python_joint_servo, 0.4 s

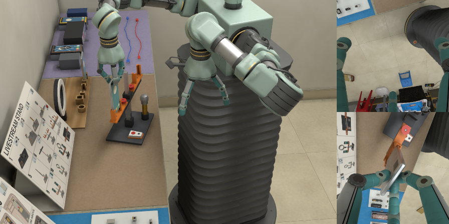R joints 106 4 -91 78 -113 116 69, 497 43 1115, -2 -2 -100, -84 55 1, 3, tips 0 -12 145, 5 6 143, -5 6 143. L joints 120 72 -81 127 -119 149 -89, 303 351 1188, 0 0 -100, 0 -100 0, 142, tips 0 82 147, 71 -41 147, -71 -41 147. Torso joints 405. Base. Camera 769 1388 1959, -27 -76 -59, -94 34 -1
right.servo_j([1.849, 0.074, -1.590, 1.362, -1.964, 2.025, 1.198])
right.gripper.move(0.003)
right.move_thumb(0.000, -0.012, 0.145)
right.move_index(0.005, 0.006, 0.143)
right.move_middle(-0.005, 0.006, 0.143)
left.servo_j([2.095, 1.265, -1.416, 2.213, -2.083, 2.602, -1.557])
left.gripper.move(0.142)
left.move_thumb(0.000, 0.082, 0.147)
left.move_index(0.071, -0.041, 0.147)
left.move_middle(-0.071, -0.041, 0.147)
torso.move(0.405)
base.move(0.000, 0.000, 0.000)

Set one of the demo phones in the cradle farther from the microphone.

right.servo_j([1.820, 0.057, -1.608, 1.360, -1.974, 2.009, 1.202])
right.gripper.move(0.029)
right.move_thumb(0.000, 0.017, 0.125)
right.move_index(-0.023, -0.013, 0.116)
right.move_middle(0.022, -0.012, 0.117)
left.servo_j([2.095, 1.264, -1.415, 2.214, -2.083, 2.602, -1.556])
